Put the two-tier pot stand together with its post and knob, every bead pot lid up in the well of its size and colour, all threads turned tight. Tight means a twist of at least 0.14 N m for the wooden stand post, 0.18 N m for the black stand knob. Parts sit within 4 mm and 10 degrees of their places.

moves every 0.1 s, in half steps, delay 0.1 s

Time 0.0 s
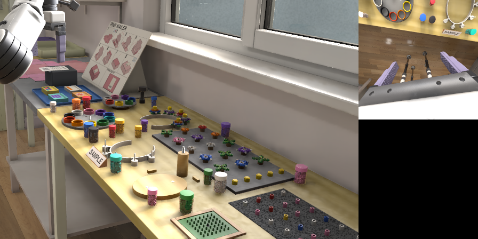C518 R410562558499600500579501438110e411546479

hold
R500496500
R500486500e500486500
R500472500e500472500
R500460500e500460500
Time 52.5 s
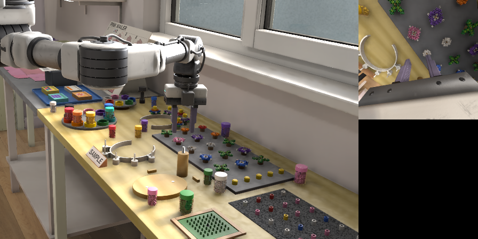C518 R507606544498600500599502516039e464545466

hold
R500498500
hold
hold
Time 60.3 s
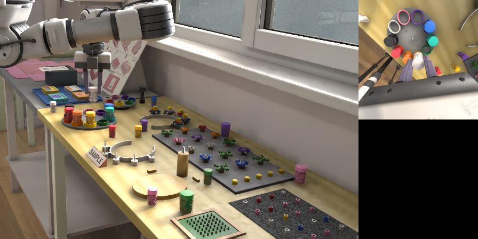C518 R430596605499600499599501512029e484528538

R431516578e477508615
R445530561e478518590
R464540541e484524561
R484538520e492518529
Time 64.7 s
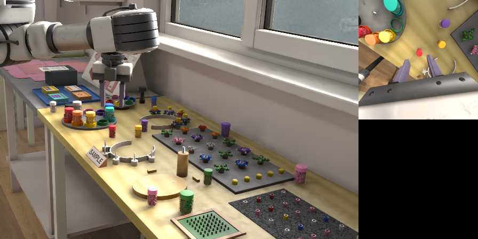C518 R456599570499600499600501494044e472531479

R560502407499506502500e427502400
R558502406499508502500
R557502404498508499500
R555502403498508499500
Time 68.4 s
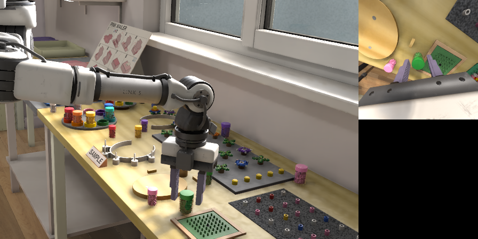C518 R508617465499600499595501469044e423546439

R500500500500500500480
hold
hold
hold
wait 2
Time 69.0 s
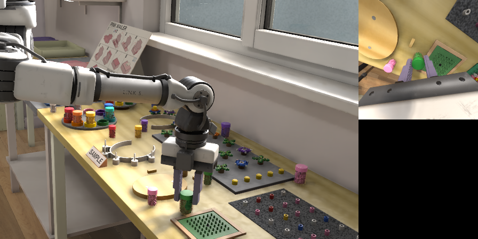C518 R508617465499600499595501469029e423546439

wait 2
R500486500
R499470502
R498448506
R495432516
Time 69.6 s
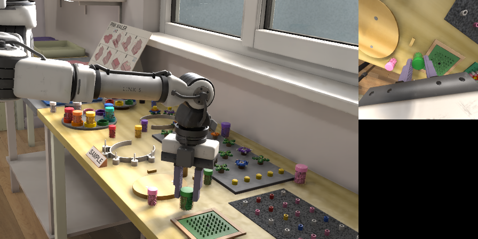C518 R508613465499600499595501469029e423544439

R482434542e496460502
R466450570e492464501
R458472590e494476501
R455488597e502488501
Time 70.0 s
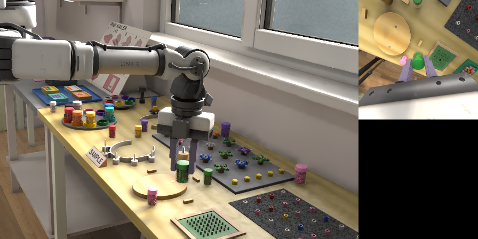C518 R503601476499600498595500469029e422537440

R454498602e509494502
R451502602e515494504
R451502602e525498507
R451502602502500501500e532496511
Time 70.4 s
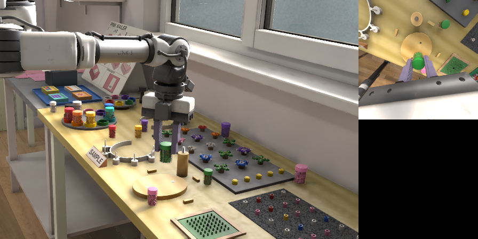C518 R491600500499600498595501469029e425535441

R451502602e540496514
R451502602e549492522
R451500602e557494525
R449500601e563494530
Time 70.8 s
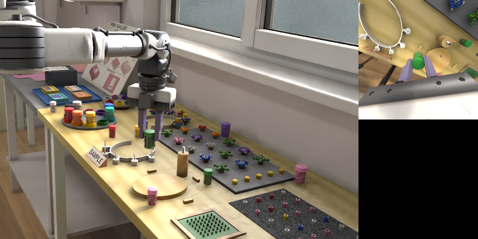C518 R482600519499600498595501469029e436534446

R449502601e571494539
R451502599e578494550
R451502602503500500500e580494560
R449502601e581490568
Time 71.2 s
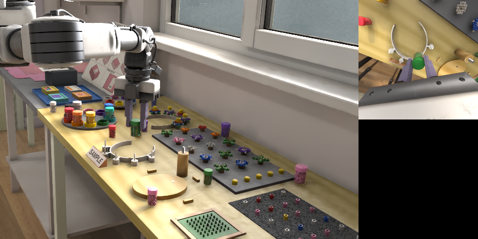C518 R472600540499600498595501469029e452532456

R449502601
R449500601
R449500601
R448500599e573496613
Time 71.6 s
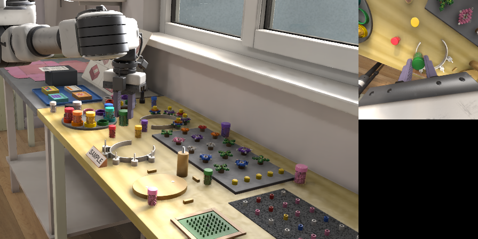C518 R461601562499600499595501469029e470531476

R448502599e564490621
R448502599e553490628
R448502599
R450506596
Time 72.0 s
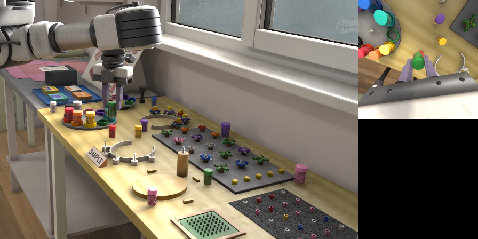C518 R450601583499600499595501469029e482529503

R459516580
R469524557
R483526530e507512539
R494526511e503508515
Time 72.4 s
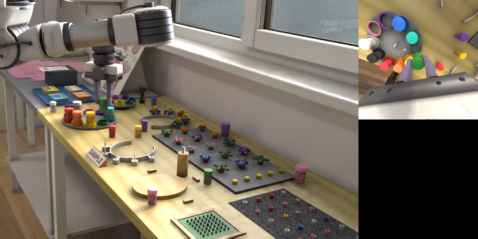C518 R442605598499600498595501469029e485532521

R500520500
R500514500
hold
R500504500
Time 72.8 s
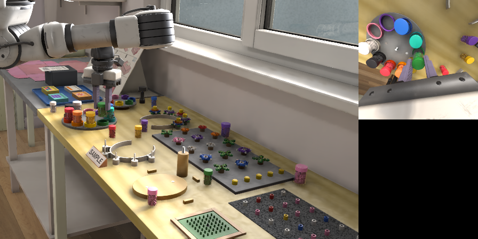C518 R441609598499600499595501469029e486533522

hold
hold
hold
R502506501
R504514501
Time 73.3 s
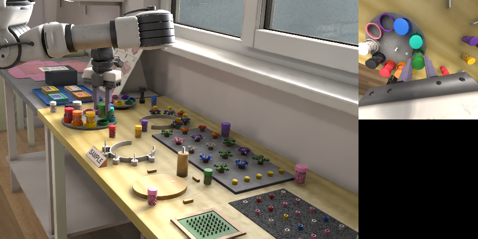C518 R442609598499600499595501469029e486534522

R502518501
R500518500
R500516500
R500514500
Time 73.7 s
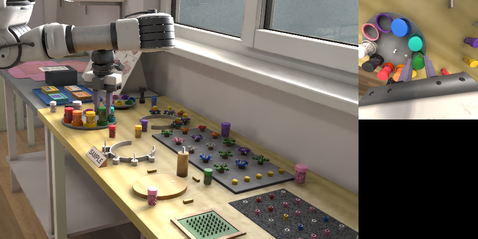C518 R442613598499600499595501469029e486536522

R500510500
R500508500500500500510
hold
hold
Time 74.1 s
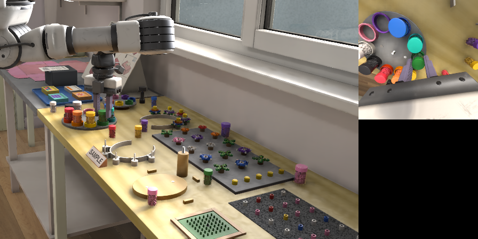C518 R442615598499600499595501469029e486537522

hold
hold
hold
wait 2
R500486500501502498500
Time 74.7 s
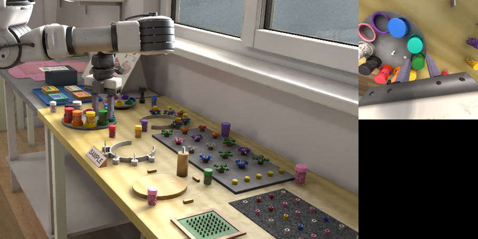C518 R442615598499600499595501469039e486537522

R501468498503504500500
R507446495503506500500e494466479
R519432489501510498505
R543436473501512498500
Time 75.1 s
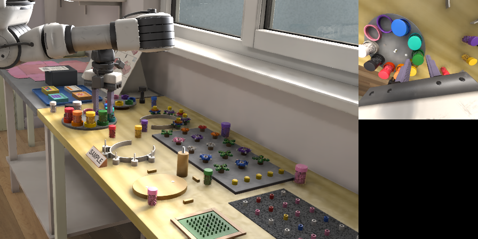C518 R443607598499600501594501466039e485531518

R566452456503510500500
R585474443503510500500
R594490437503512500500e471500396
R596498436501512498500e467500404
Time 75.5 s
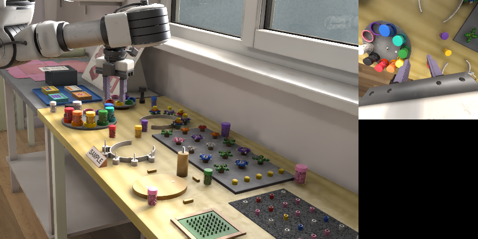C518 R458598588500600503591501458044e480530497

R594502435503510497500e465508413
R596502436503510497500e465510423
R597502434501512498500e466510434
R596502436501512498500e468512444
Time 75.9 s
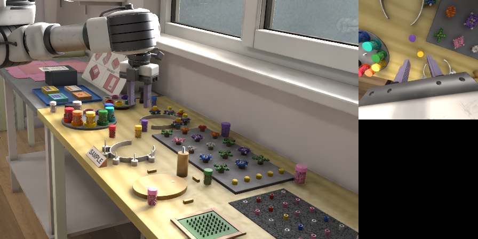C518 R481598573501600505587501450044e473531480

R594502435503512497500e469512449
R594502435503512497500e471508456
R596502436503510497500e476510466
R596502436503510497500e482510475
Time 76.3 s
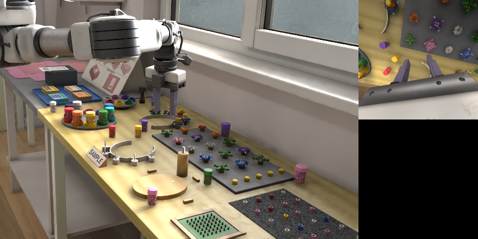C518 R498598560503600506583501444044e467534471

R596502436503512497500e485508480
R596500436501512496500
R596500436500512497500
R596502436501512498500
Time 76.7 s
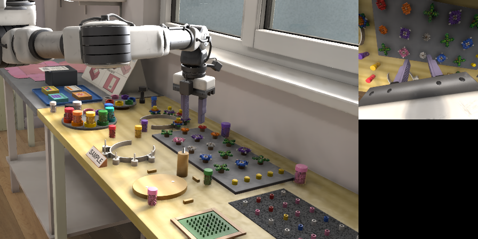C518 R518599547505600508578501437044e465536468

R596502436503510497500e505508504
R596500436503510497500
R596500436501512496500
R594502437501512496500
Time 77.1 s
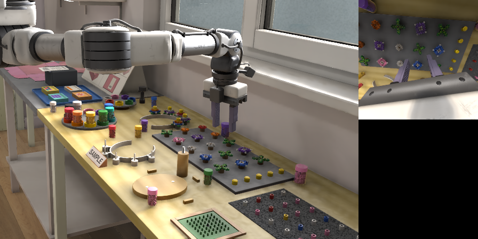C518 R539599533507599509573501431044e467539470

R596502436501510496500e521506528
R596500436503510497500
R596498436501512496500
R596502439501512496500
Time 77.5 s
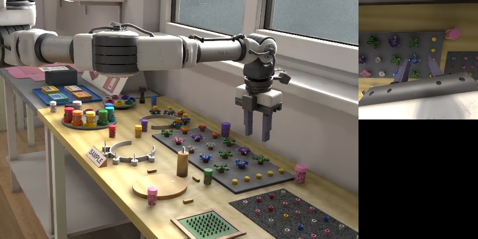C518 R559600519509599510567501426044e472542477

R593506442501512496500
R579516453501510496500
R560522467500506497500
R535526485500504497500
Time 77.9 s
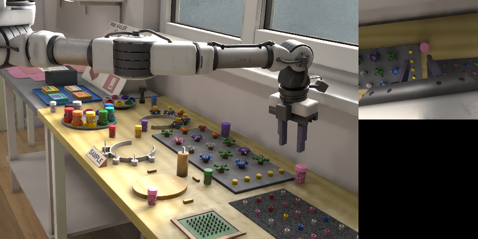C518 R576602507512599510561501421044e481546493

R516526500
R507520503
R503514503
R502508504
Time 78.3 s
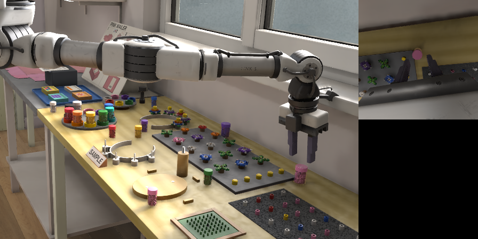C518 R580607506513599510560500420044e482548497

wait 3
R500500500
hold
hold
R502512504
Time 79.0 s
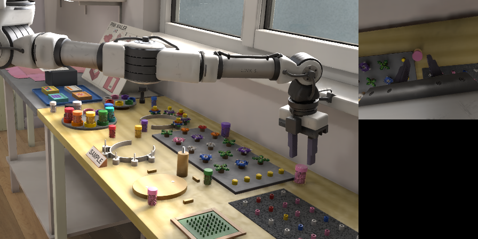C518 R580608506513599510560500420044e482548497

R502524507
R504534508
R505538504
R503532503
